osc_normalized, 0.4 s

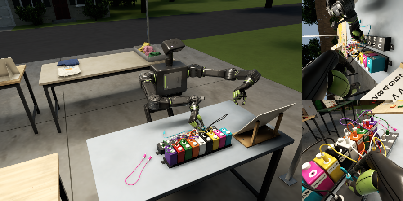R 578 5 81, 68 31 -67, 41 -91 0, 2, tips 15 34 124, 16 57 126, 6 45 64, -10 42 57, -22 41 52. L 609 260 240, 65 -29 -70, 41 91 0, 13, tips 15 -27 124, 16 -66 126, 7 -44 74, -10 -40 66, -21 -39 59. Base. Camera 1524 -659 935, -83 27 -49, 33 94 -4

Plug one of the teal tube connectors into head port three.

[0.009, -0.003, -0.006, 0.000, 0.000, 0.000, 1.00, -0.008, -0.011, 0.001, -0.004, 0.011, 0.000, 0.000, 0.000, 0.000, 0.001, 0.006, -0.006, 0.003, 0.002, -0.002, 0.000, 0.000, 0.000, 0.000, 0.000, 0.000, 0.73, 0.000, 0.000, 0.000, 0.000, 0.000, 0.000, 0.000, 0.000, 0.000, 0.000, 0.000, 0.000, 0.000, 0.000, 0.000, 0.000, 0.000, 0.000]
